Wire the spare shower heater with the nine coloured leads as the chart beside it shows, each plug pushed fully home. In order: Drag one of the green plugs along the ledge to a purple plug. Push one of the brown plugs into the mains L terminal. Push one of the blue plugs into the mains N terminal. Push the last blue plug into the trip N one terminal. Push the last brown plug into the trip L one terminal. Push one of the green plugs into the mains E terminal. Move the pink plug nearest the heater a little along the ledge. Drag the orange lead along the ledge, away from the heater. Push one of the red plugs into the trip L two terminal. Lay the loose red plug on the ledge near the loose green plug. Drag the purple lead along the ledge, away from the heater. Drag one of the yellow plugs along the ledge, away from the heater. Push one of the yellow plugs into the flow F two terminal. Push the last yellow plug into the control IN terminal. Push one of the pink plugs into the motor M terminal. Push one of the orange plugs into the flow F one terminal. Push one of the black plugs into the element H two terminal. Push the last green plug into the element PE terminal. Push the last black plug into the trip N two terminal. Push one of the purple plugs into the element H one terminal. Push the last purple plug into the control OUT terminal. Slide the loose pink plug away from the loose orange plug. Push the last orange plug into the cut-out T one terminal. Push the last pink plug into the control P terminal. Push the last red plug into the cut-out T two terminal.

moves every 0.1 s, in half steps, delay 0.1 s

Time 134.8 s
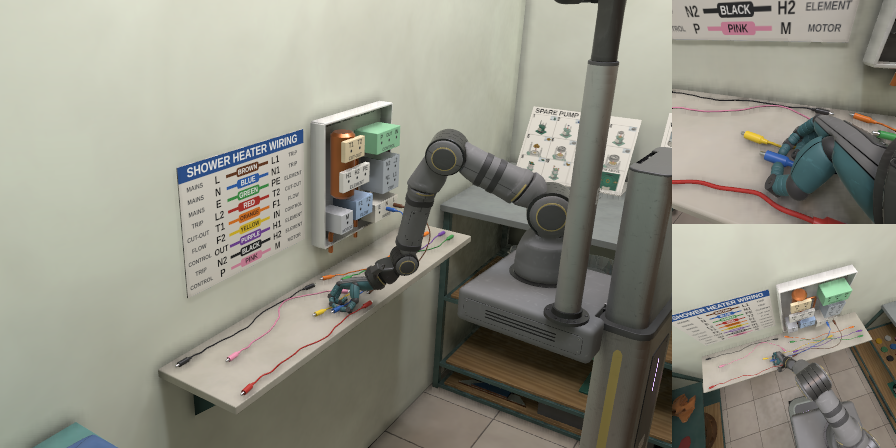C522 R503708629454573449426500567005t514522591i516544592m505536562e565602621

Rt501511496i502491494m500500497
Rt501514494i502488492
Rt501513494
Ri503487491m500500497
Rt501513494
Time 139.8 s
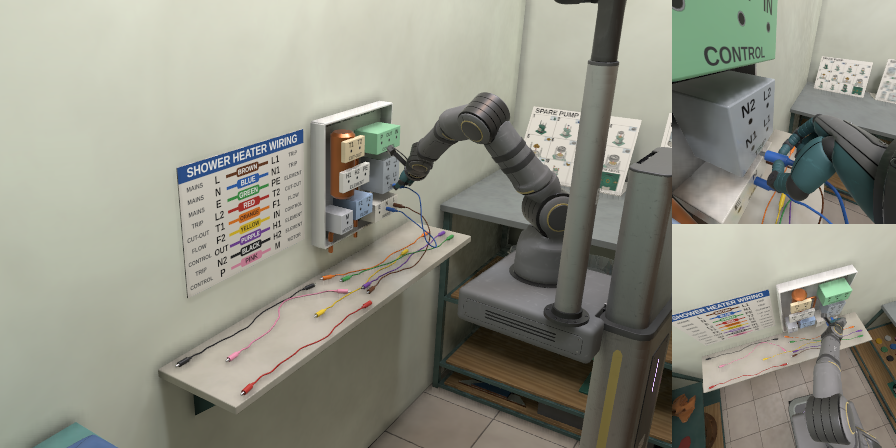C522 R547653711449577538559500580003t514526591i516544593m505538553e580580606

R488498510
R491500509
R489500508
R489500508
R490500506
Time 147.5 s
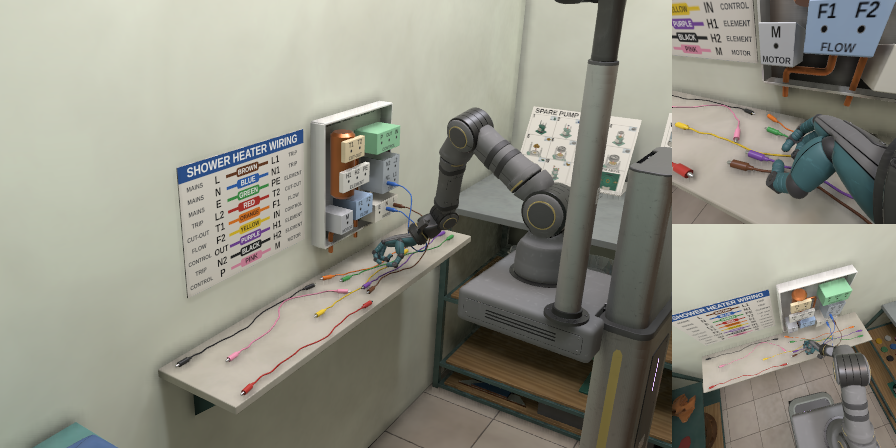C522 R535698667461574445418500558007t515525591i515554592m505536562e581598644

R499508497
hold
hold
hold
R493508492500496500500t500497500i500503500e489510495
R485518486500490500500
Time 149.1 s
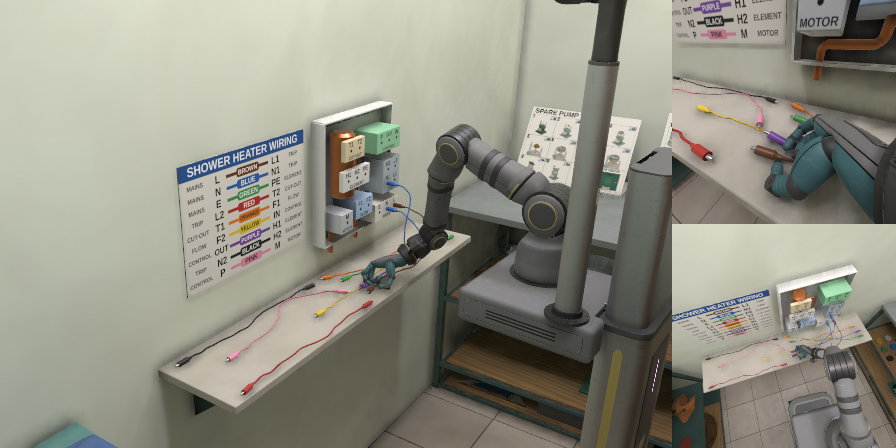C522 R528708658466573441413500550011t514522591i515555590m505536562e575604643

R491506482i499502502
R494508490
R498508495i499502502
hold
Ri499503502
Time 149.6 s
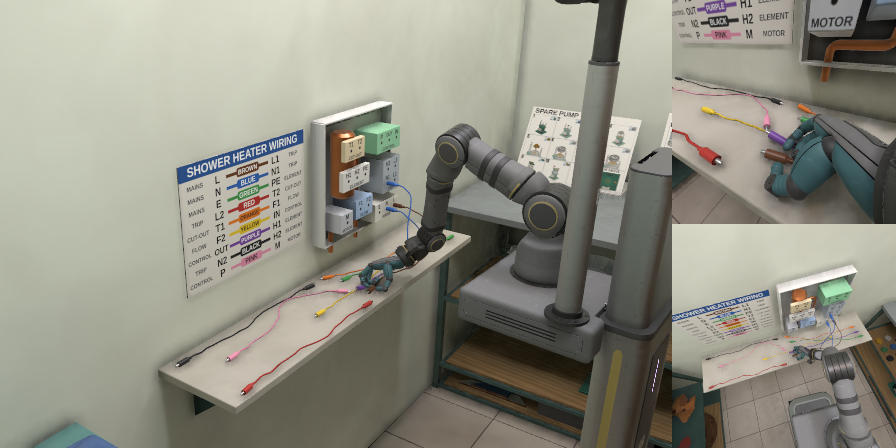C522 R527708655465573441413499550011t514522591i514556591m505536562e575604642

hold
hold
Rt500505500i500497501
Ri500496501
hold
Rt500503500i500496501
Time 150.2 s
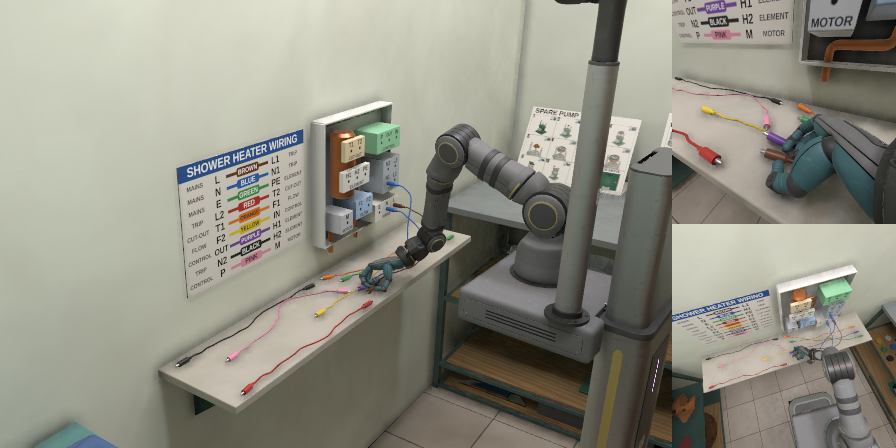C522 R527708656465573441413499550005t515526591i515551591m505536562e575604642

Ri500496501
hold
Rt500502500i500496501
Rt500501498i500498499
Rt501507496i501494497m500500498
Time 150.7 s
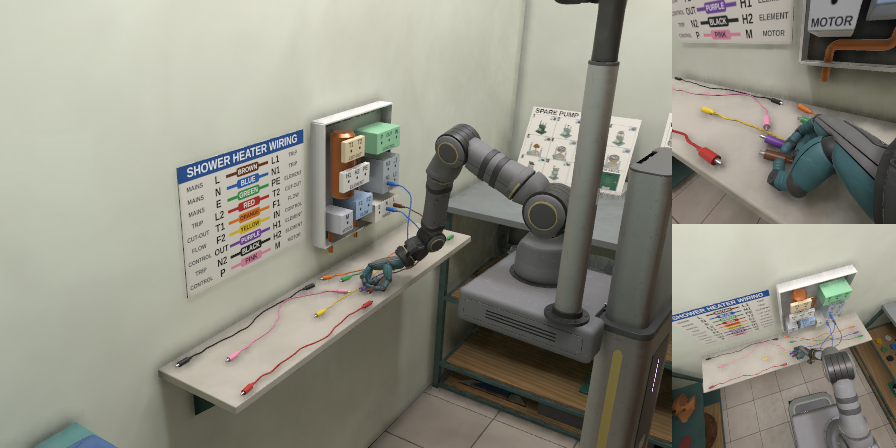C522 R526708655465573441413499550002t515528591i515548592m505536562e575604642

Rt501512494i502489494m500500497
Rt501513494i502489494
Rm500500497
Ri500489493
Rm500500497
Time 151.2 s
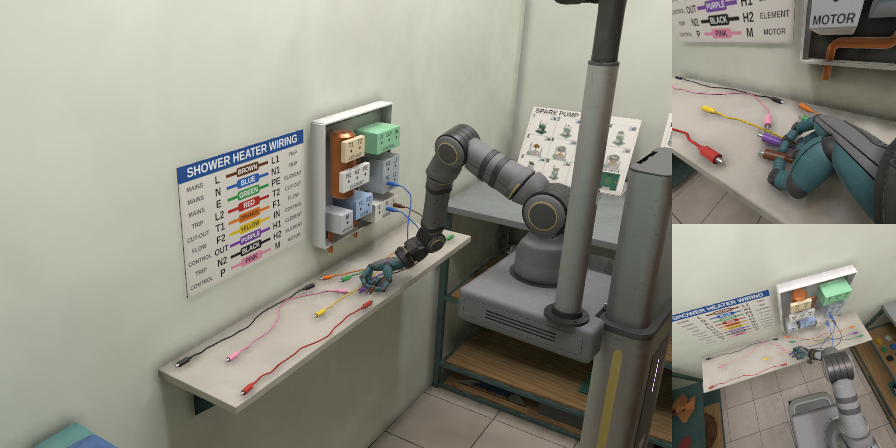C522 R526708655466573441413500549001t515528590i518548591m505536559e575604642

R500504500
hold
Rt502513493i502488493m500500497
hold
hold
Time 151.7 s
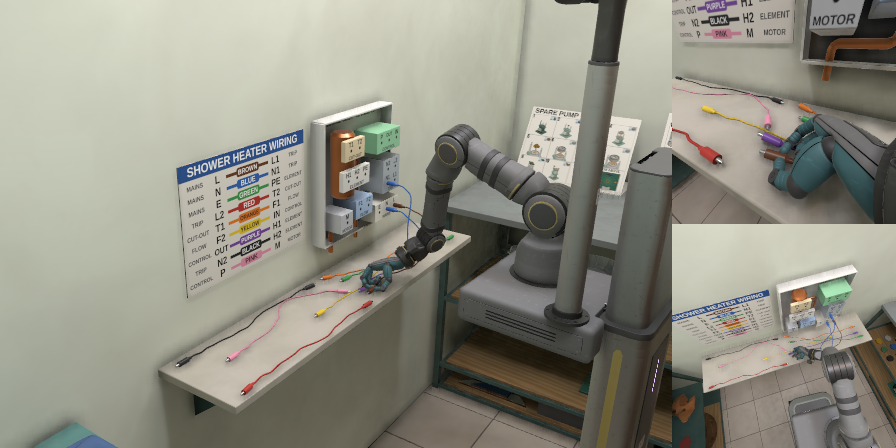C522 R526708655466573441413500550001t515528590i517548591m506536555e575605642

hold
R501496498m500501499
R503484499
R515470505500502496500
R539460515502504492500t501510496i500491495m500501499
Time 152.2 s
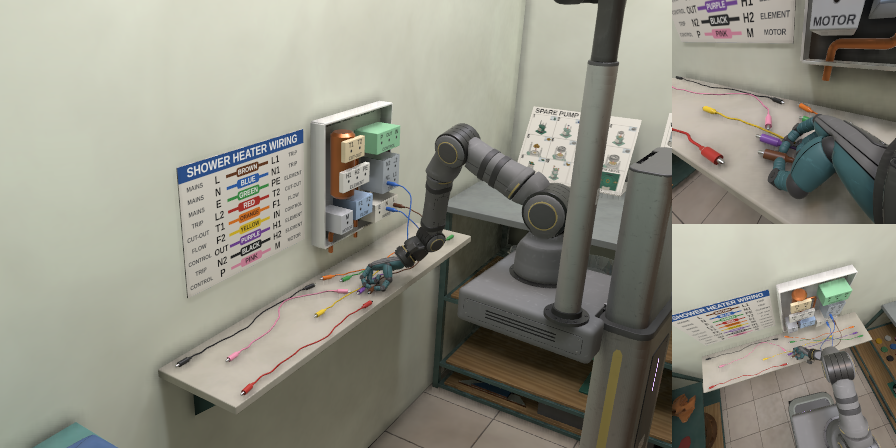C522 R527707655466573441413500550002t515528591i517548592m505537553e575603641

R568456525502506487500t500506497i499494497
R594458531502510483500t501506497
R613460534502516479500t501507497e538440487
R623460532501520476500t501508496i501492495e540438482
R625456531499526475500t501510496i502491495
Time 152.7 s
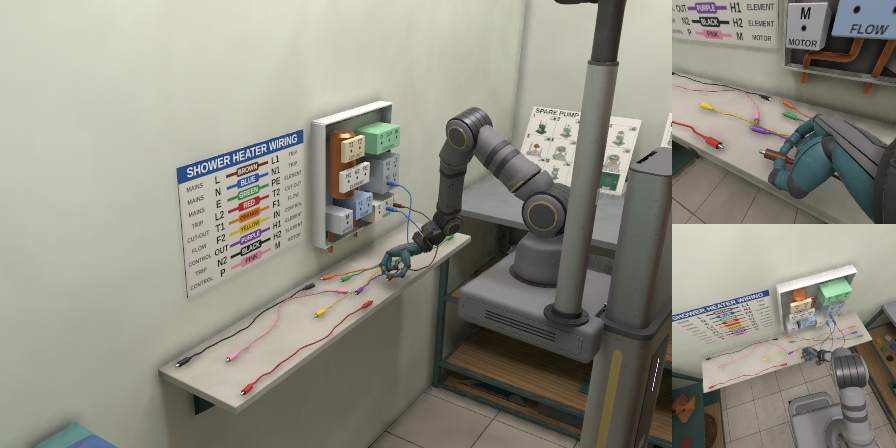C522 R544699661470578444418509556002t514528591i515548592m505538553e582592639

R625446531498532477500t501511495i502490494
R617434534498538481500t501512494i502489493
R609422536499544488500t502513493i503487492
R593414542501548494500
R580410546501550498500
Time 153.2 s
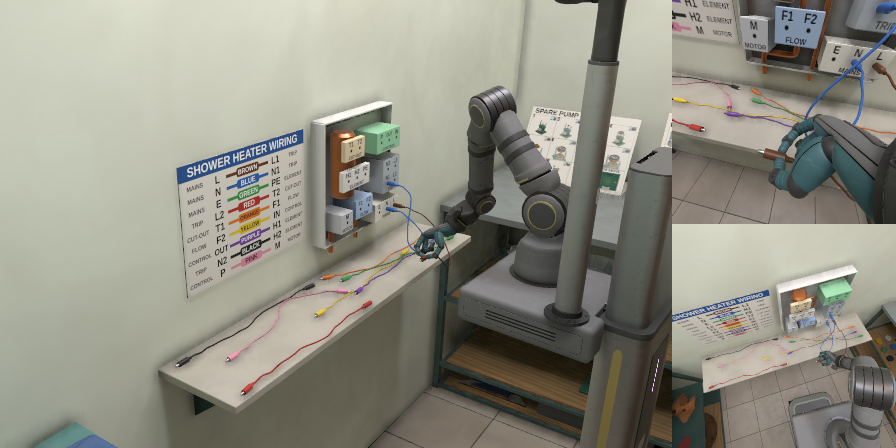C522 R567686668466581452437518575002t514529591i515548592m505538553e595577633

R564412552502550501500
R550418556503550504500
R536426562505550503500
R525436571505552503500t501509495i502491494
R515448579506552501500t500506497i501494496
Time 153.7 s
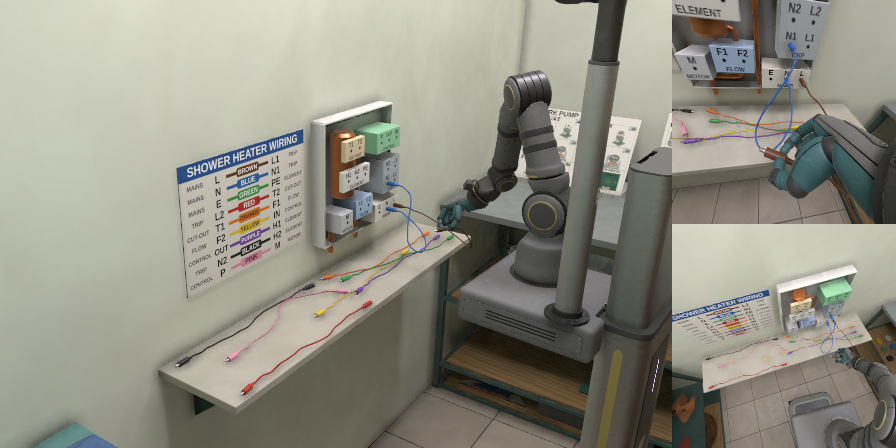C522 R576670679451581469466515593002t514529591i515548592m505538553e610568622

R504458587506552501500
R493468590507552499500
R483474592507552499500t501507497i502492496
R477480591508552497500t501508496i502491495
R470482588508552497500t501510495i502490494
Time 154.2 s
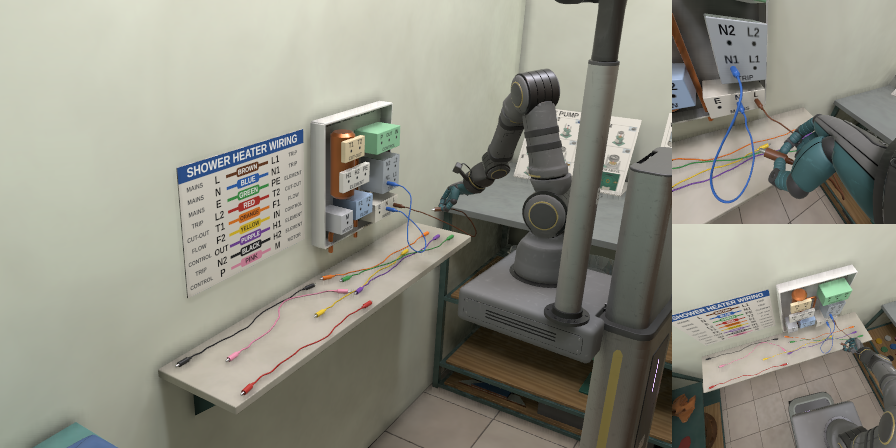C522 R575664697444582491500511599002t514529591i516548592m505538553e609568621

R464482582508552497500t501511494i501489493
R458480575508552497500t502512493i502488492
R451478563507552499500t502513493i501487492
R445472549509550500500
R440468535509548500500
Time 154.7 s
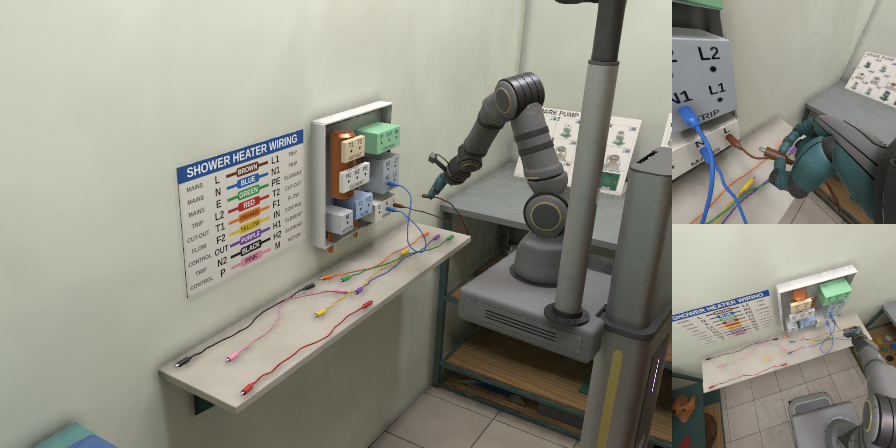C522 R567660712446583514534506594002t514529591i516548593m505538553e600571622

R438464525511544501500
R440468517511538501500
R442476514509528500500
R454486511506520501500
R471494508
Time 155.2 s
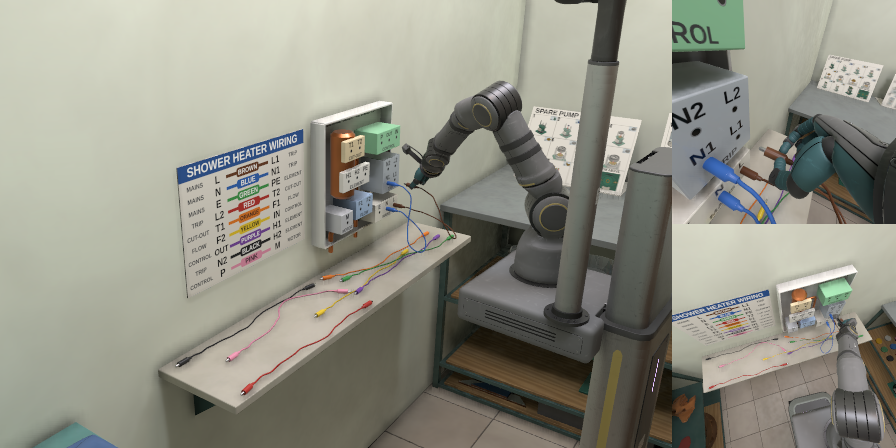C522 R556654716451581532556501583002t514529591i516548593m505538553e588576616

R487498505t502511495i502489493
Rt502507497i501492495
Rt501506497i501493496
hold
hold
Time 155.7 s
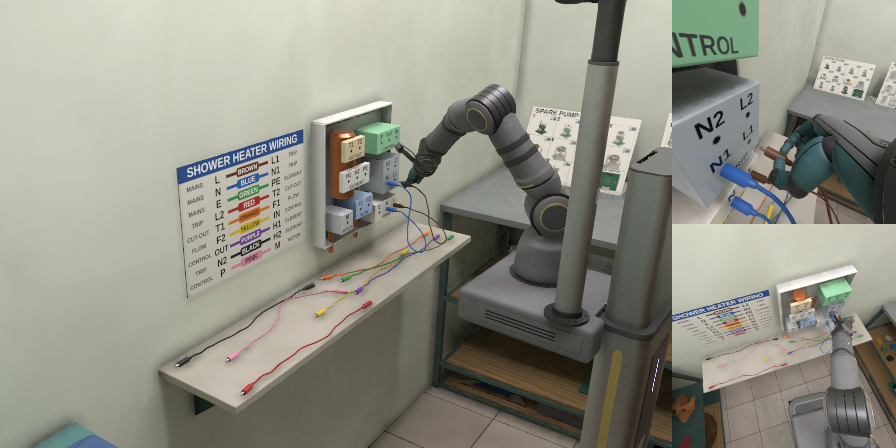C522 R554654717452581533558501582002t514529591i515548592m505538553e586577615

hold
hold
R494494504500498500500
R488490507500496500500
R485490508
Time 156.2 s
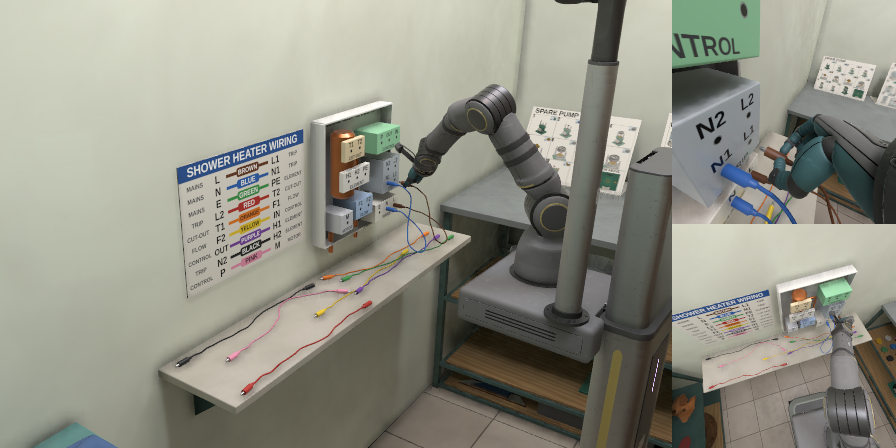C522 R554654717452581533557501582002t514529591i515548592m505538553e586577616

R488494512
R487498509
R488498510
R489498508
R489494508
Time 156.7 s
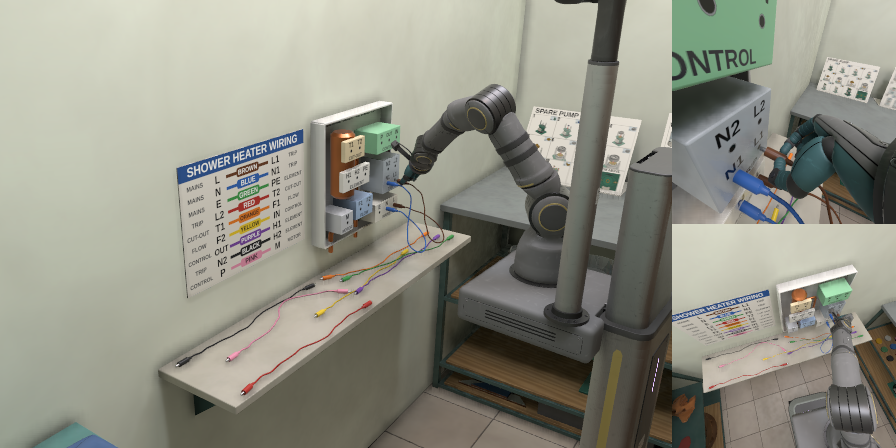C522 R551653719451581533556501583002t514529591i515548592m505538553e586577618

R492496507
Rt501507497i502492495
Rt501508496i502491494
Rt501509495i502490493
Rt502511495i502489493
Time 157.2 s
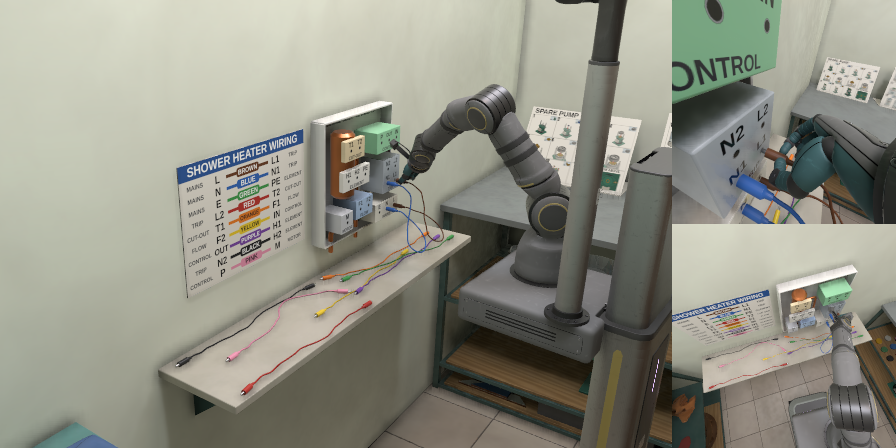C522 R551652719451581533556501583002t514528590i515548592m505538553e586577618

Rt502512494i503488492
Rt502513494i503487492
hold
Rt502513493i503487491
R494498504500504500500t503518489i504483487
R491498505500510500500t503519489i504482486
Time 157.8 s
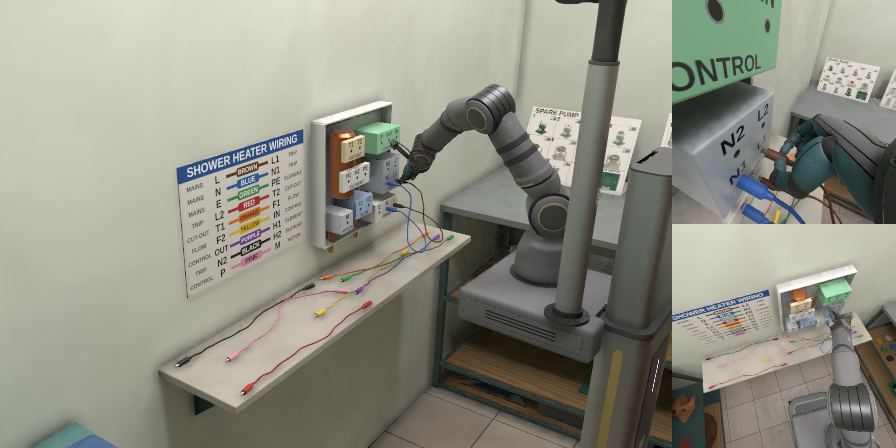C522 R551652719451581533557501582002t513528591i515548592m505538553e586577618

R487498505500512500500e488508501
R486500506500514500500i504481486e487510503
R486500506500512500500e489510504
R485500508e489510504
R486502506500506500500e489508504
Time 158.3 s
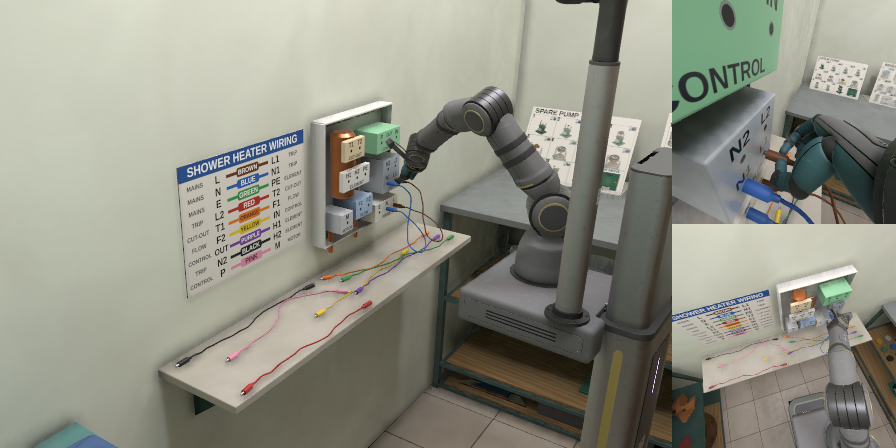C522 R550652720455581537564500577002t512529590i516548593m505538553e584579618

R488500507e492506503
Re495504502
hold
Rt507519489
hold
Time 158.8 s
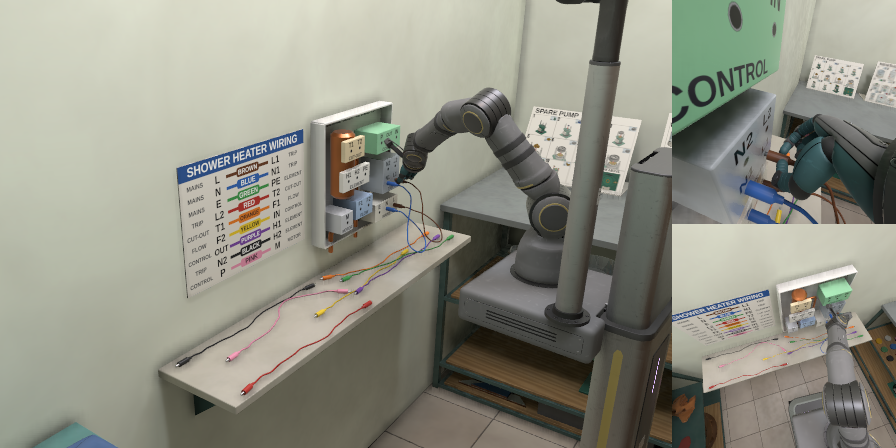C522 R549652720455581538565500576002t511529590i516548593m505538553e584579618

R491502505
hold
hold
hold
R491504505
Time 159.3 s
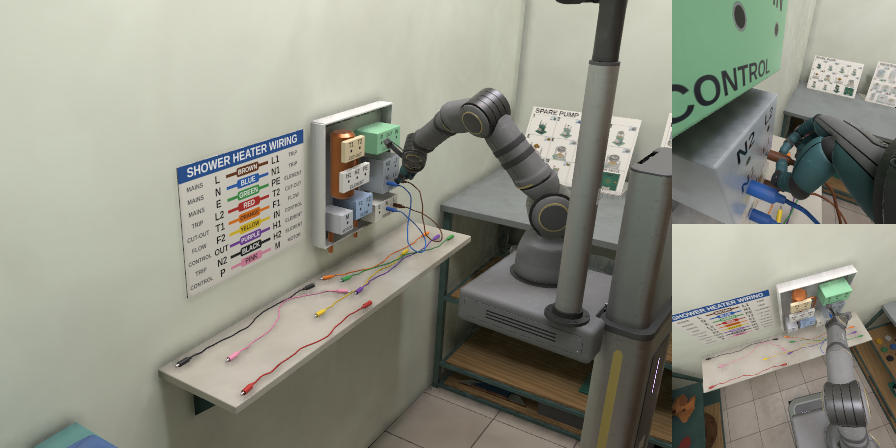C522 R549652720455581538565500576002t511529590i516548593m505538553e584579618

R488504507
R487502509
R484502510
hold
hold
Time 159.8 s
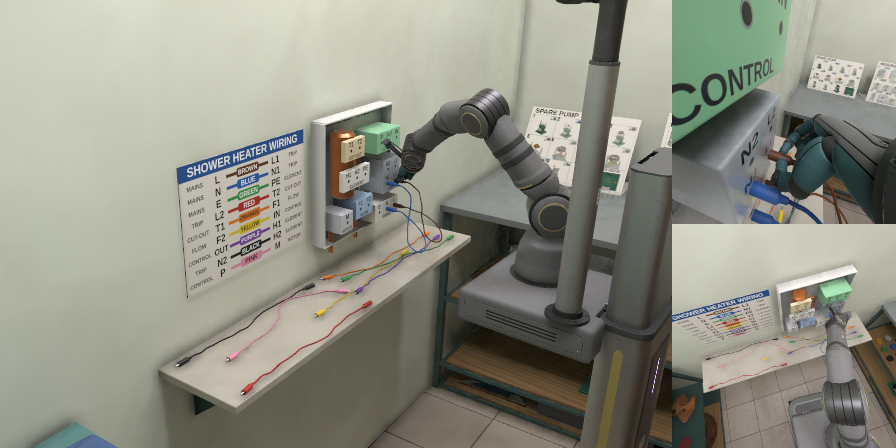C522 R548652721455581538565500576001t512529590i516548593m505538553e583580619

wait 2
R496500503t504512494i502488492
R501502503t501502499i500498499
Rt500499500i500501500
R502500501t500498500i500502500
R503494499t500497500i500503500
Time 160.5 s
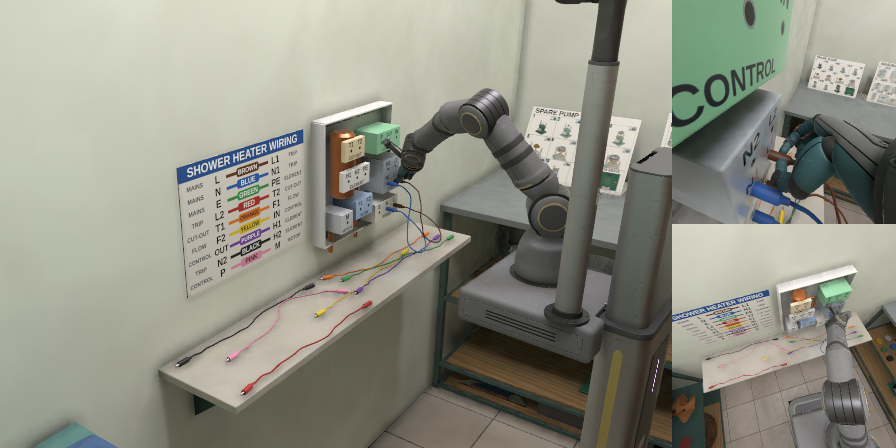C522 R548652721455581538565501576002t512528590i516548593m505538553e583580619

R506486496t500497500i500503500
R511474492t499495500i499504500
R514468489
R513472491t501499500i499503499m500499504
Rt502501500m500498506
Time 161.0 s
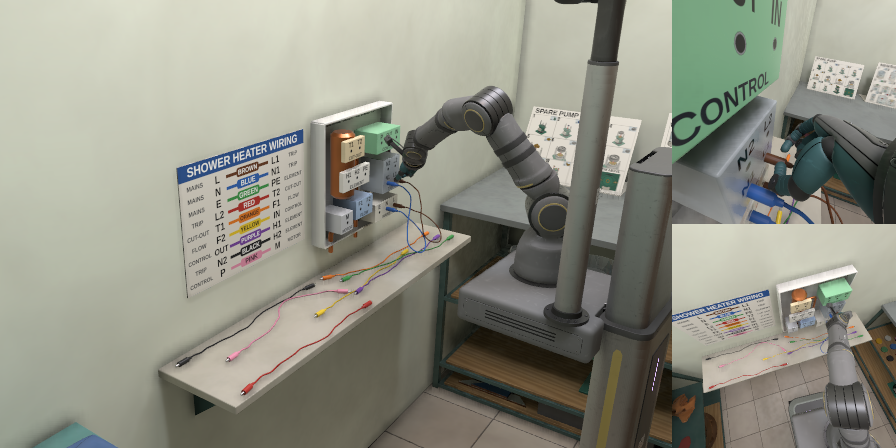C522 R550649720455581538564500576010t511524590i515553593m505538553e587577617

Rt503502500i500500499m500498506
Rm500500505
Rm500500504
hold
R500498500
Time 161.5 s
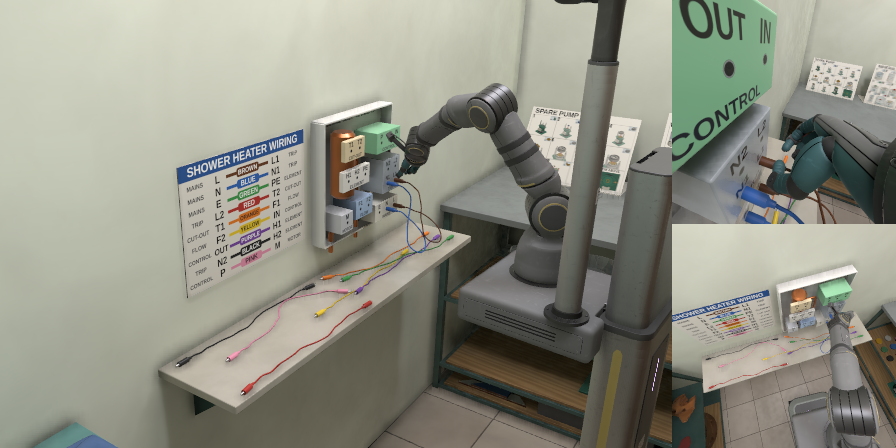C522 R551647719455581537565500576007t514525590i515554591m505536561e587576617

R497486492497492501500
R492474480496484503500
R484470470496472504500
R475474461496462504500
R468482453496456504500
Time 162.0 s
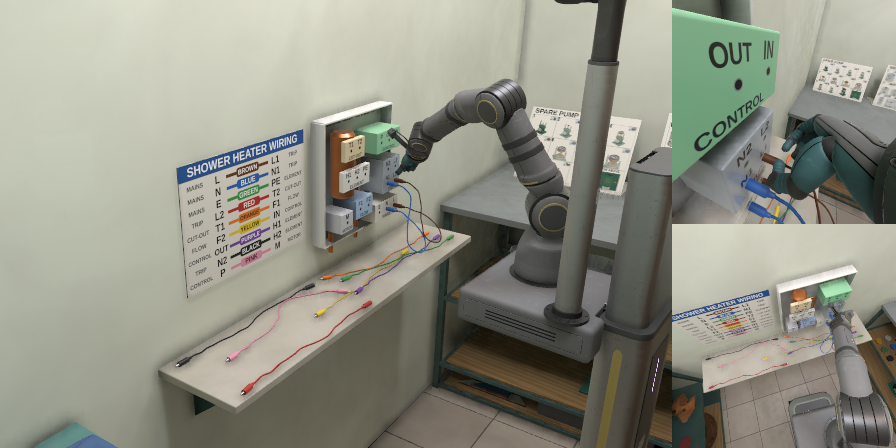C522 R548644715450581530555503583007t514525590i515554591m505536562e594572616

R461490447496450503500
R460502440498450504500
R458514437501448503500
R459530433501448503500
R461546434502448501500
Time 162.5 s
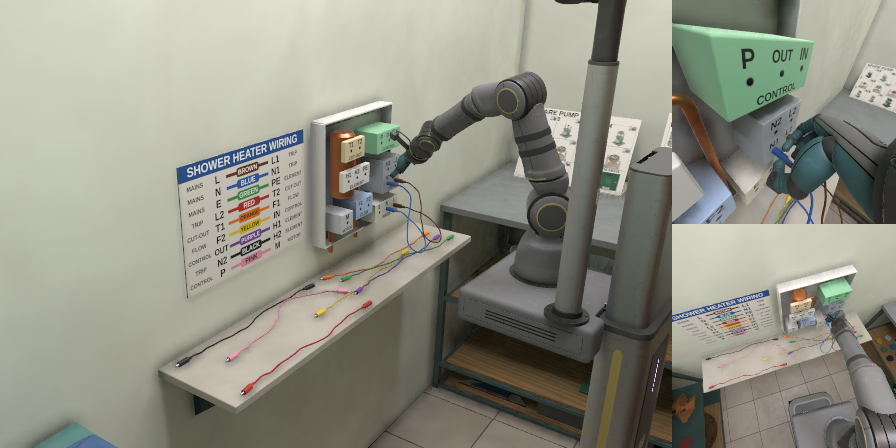C522 R540644703441580511524504597007t514525590i515554591m505536562e603569616

R466564434502450501500
R470582438503450504500
R476600441502450505500e472518539
R480616446500448504500e455530549
R484628447497448505500e440542557
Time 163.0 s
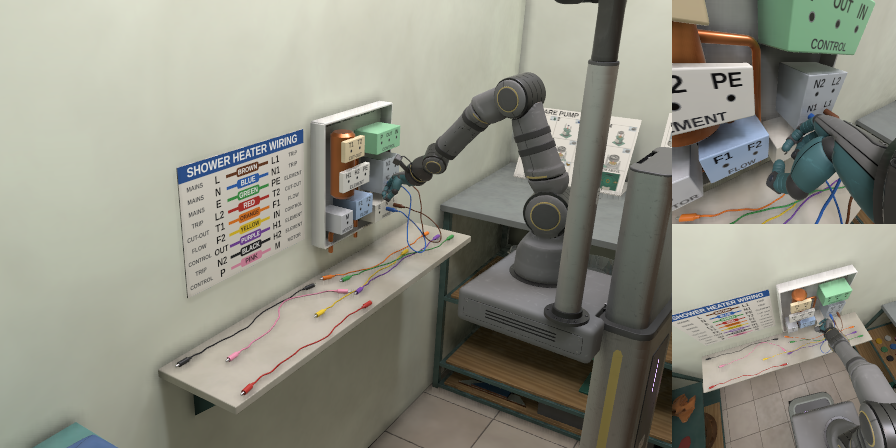C522 R534660690440579492490502599007t514525590i515554591m505536562e600571622

R486634451496448504500
R487632458495450506500
R487628462493450505500
R483616471493450505500
R477602480495450506500
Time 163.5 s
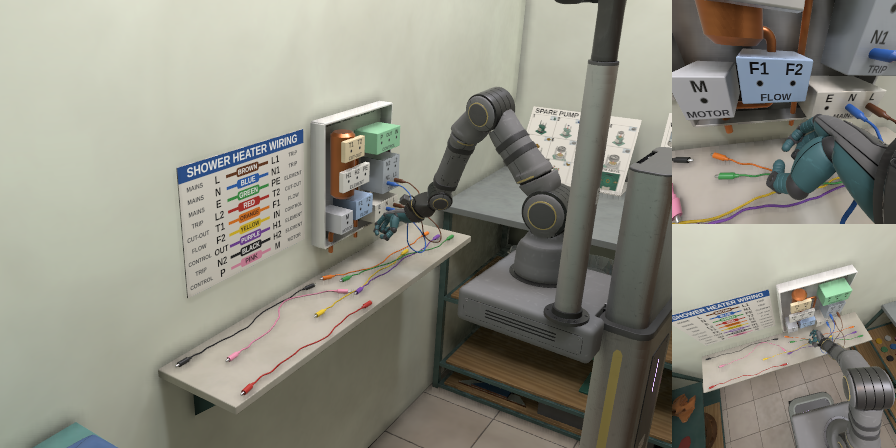C522 R531686681444577469457505590007t514525590i515554591m505536562e588584636

R468578493496450507500
R460558505498452508500
R454536515500454509500
R454524520500460509500
R457520519501468507500
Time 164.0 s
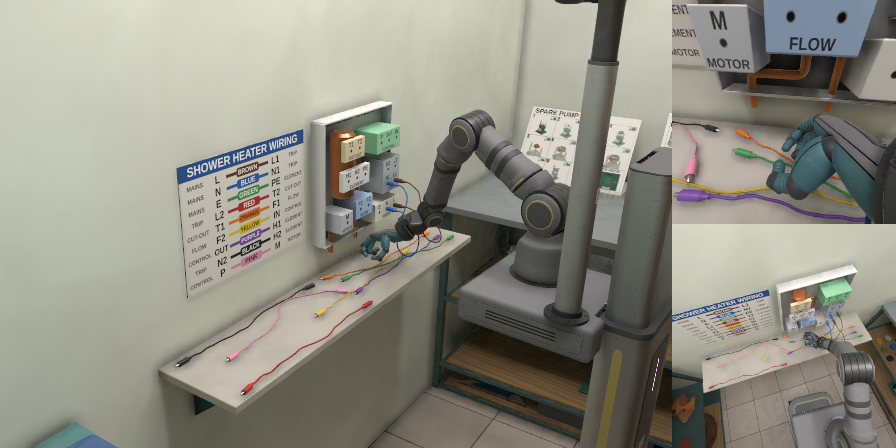C522 R524697681453574452430503571007t514525590i515554591m505536562e583599647

R462520513502476505500
R474516507
R485510504501492503500
hold
hold
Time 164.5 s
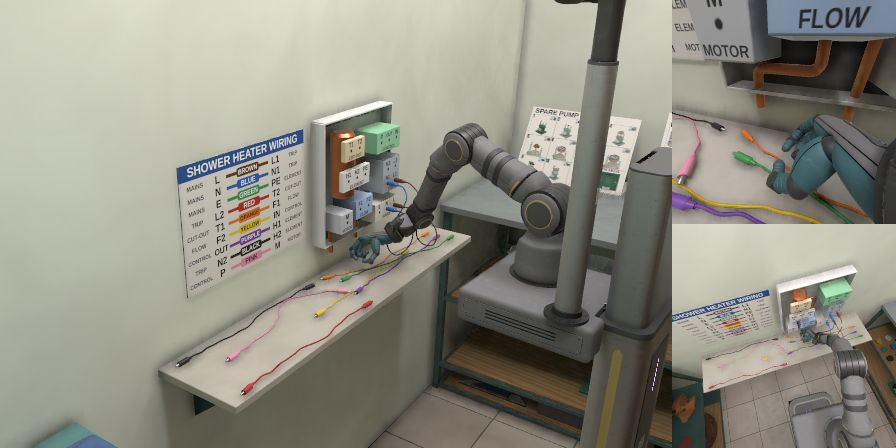C522 R519700683457573447423500563007t514525590i515554591m505536562e581606650

hold
hold
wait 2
R492504489500504500500t500497501i499503500
R480510477500508500500e486498484
R467518459500512500500
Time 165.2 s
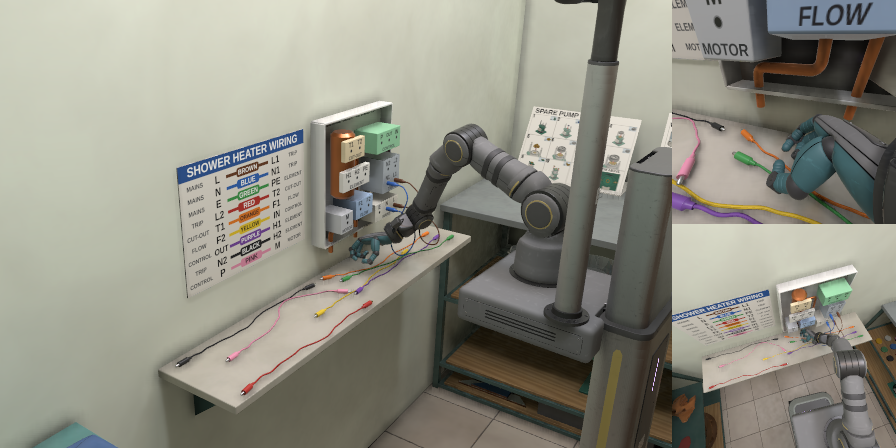C522 R518700682456573447423500564009t514524590i515555592m505536562e580606649

R460522449500514500500i500501500m500500501
R461528452500512500500
R467530459500510500500
R477528471
R485524481
